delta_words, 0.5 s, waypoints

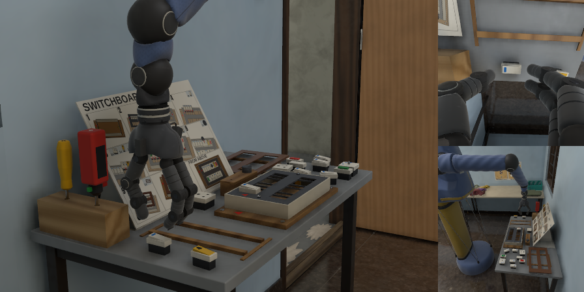R -122 387 1077, 0 100 -1, 84 -1 -54, 53, tips 0 -39 176, 15 37 178, -15 37 178. Camera 467, 0 23 97, 100 2 0

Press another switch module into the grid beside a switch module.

R down 39 near 2 tipaway 0 open 1t500500500i500500500m500501500
